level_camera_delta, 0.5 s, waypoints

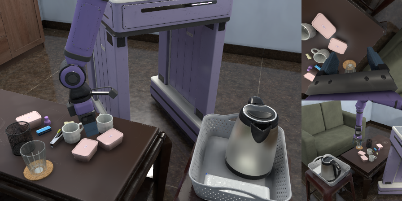R -196 576 775, 16 99 -1, 34 -6 -94, 77. Camera 1213, 0 53 85, 100 0 0

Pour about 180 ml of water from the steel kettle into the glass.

R628477517514519461489
